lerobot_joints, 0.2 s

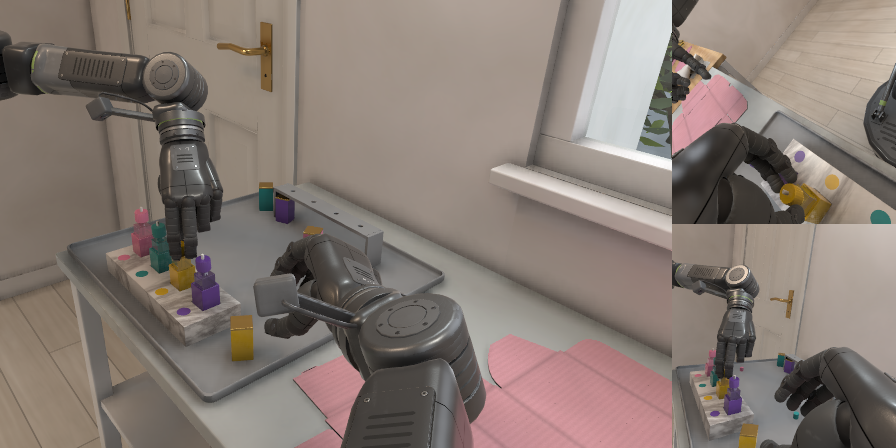R joints 57 78 -54 114 148 -38 -41, 431 -185 158, -9 71 -70, 66 57 50, 36, tips 15 21 124, 21 72 125, 4 72 125, -12 73 122, -28 75 109. L joints 99 37 -90 93 122 -71 -62, 460 75 99, -1 1 -100, 39 92 1, 19, tips 16 -31 124, 23 -65 125, 6 -64 125, -10 -43 56, -22 -42 51. Torso joints 185. Base. Camera 149 -551 472, 62 65 -44, 74 -68 5
{"right_j1.pos": 57.1, "right_j2.pos": 77.8, "right_j3.pos": -54.1, "right_j4.pos": 114.3, "right_j5.pos": 147.7, "right_j6.pos": -38.2, "right_j7.pos": -40.7, "right_grip.pos": 38, "right_thumb_x.pos": 15.0, "right_thumb_y.pos": 20.9, "right_thumb_z.pos": 124.5, "right_index_x.pos": 21.0, "right_index_y.pos": 72.3, "right_index_z.pos": 125.4, "right_middle_x.pos": 4.1, "right_middle_y.pos": 72.3, "right_middle_z.pos": 125.4, "right_ring_x.pos": -12.4, "right_ring_y.pos": 73.0, "right_ring_z.pos": 121.7, "right_little_x.pos": -27.6, "right_little_y.pos": 74.8, "right_little_z.pos": 109.4, "left_j1.pos": 99.1, "left_j2.pos": 37.1, "left_j3.pos": -90.2, "left_j4.pos": 93.4, "left_j5.pos": 122.2, "left_j6.pos": -71.0, "left_j7.pos": -62.4, "left_grip.pos": 20, "left_thumb_x.pos": 15.6, "left_thumb_y.pos": -30.6, "left_thumb_z.pos": 123.9, "left_index_x.pos": 23.3, "left_index_y.pos": -65.1, "left_index_z.pos": 124.9, "left_middle_x.pos": 5.5, "left_middle_y.pos": -63.9, "left_middle_z.pos": 124.5, "left_ring_x.pos": -10.1, "left_ring_y.pos": -43.1, "left_ring_z.pos": 55.9, "left_little_x.pos": -22.1, "left_little_y.pos": -41.8, "left_little_z.pos": 50.8, "t1.pos": 185.3, "forward.pos": 0.0, "left.pos": 0.0, "turn_left.pos": 0.0}

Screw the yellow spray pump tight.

{"right_j1.pos": 57.0, "right_j2.pos": 77.8, "right_j3.pos": -54.1, "right_j4.pos": 114.2, "right_j5.pos": 147.7, "right_j6.pos": -38.2, "right_j7.pos": -40.8, "right_grip.pos": 38, "right_thumb_x.pos": 15.1, "right_thumb_y.pos": 20.5, "right_thumb_z.pos": 124.5, "right_index_x.pos": 20.9, "right_index_y.pos": 71.9, "right_index_z.pos": 125.7, "right_middle_x.pos": 4.1, "right_middle_y.pos": 72.3, "right_middle_z.pos": 125.4, "right_ring_x.pos": -12.5, "right_ring_y.pos": 72.9, "right_ring_z.pos": 121.8, "right_little_x.pos": -27.5, "right_little_y.pos": 75.1, "right_little_z.pos": 109.4, "left_j1.pos": 102.8, "left_j2.pos": 44.0, "left_j3.pos": -95.2, "left_j4.pos": 105.4, "left_j5.pos": 110.7, "left_j6.pos": -54.0, "left_j7.pos": -32.1, "left_grip.pos": 20, "left_thumb_x.pos": 15.8, "left_thumb_y.pos": -30.3, "left_thumb_z.pos": 123.9, "left_index_x.pos": 23.3, "left_index_y.pos": -63.3, "left_index_z.pos": 124.9, "left_middle_x.pos": 5.5, "left_middle_y.pos": -63.5, "left_middle_z.pos": 124.5, "left_ring_x.pos": -10.2, "left_ring_y.pos": -43.3, "left_ring_z.pos": 55.8, "left_little_x.pos": -21.7, "left_little_y.pos": -41.8, "left_little_z.pos": 50.7, "t1.pos": 185.5, "forward.pos": 0.0, "left.pos": 0.0, "turn_left.pos": 0.0}
